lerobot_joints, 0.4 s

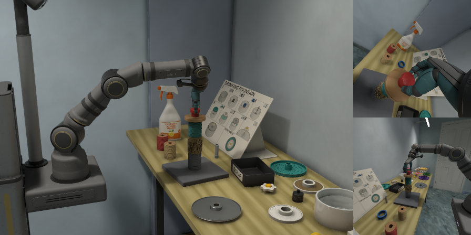R joints 24 36 21 53 24 85 -78, 557 -8 275, 0 0 -100, 34 94 0, 31, tips 13 17 105, 18 62 105, 3 60 105. Torso joints 512. Base. Camera -49 -1522 722, 31 91 -28, 94 -33 0
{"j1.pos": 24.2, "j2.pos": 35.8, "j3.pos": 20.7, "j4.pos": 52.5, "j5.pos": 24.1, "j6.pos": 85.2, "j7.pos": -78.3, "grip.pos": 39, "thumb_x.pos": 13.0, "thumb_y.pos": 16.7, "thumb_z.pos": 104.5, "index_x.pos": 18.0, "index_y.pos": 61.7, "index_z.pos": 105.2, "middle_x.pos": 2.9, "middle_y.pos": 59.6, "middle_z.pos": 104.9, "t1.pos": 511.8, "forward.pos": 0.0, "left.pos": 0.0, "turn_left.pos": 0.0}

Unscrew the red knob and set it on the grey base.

{"j1.pos": 21.8, "j2.pos": 44.2, "j3.pos": 22.1, "j4.pos": 39.0, "j5.pos": 21.7, "j6.pos": 96.4, "j7.pos": -84.5, "grip.pos": 20, "thumb_x.pos": 13.5, "thumb_y.pos": 33.7, "thumb_z.pos": 100.5, "index_x.pos": 17.0, "index_y.pos": 50.3, "index_z.pos": 103.3, "middle_x.pos": 3.9, "middle_y.pos": 55.0, "middle_z.pos": 104.0, "t1.pos": 512.0, "forward.pos": 0.1, "left.pos": -0.1, "turn_left.pos": 0.0}
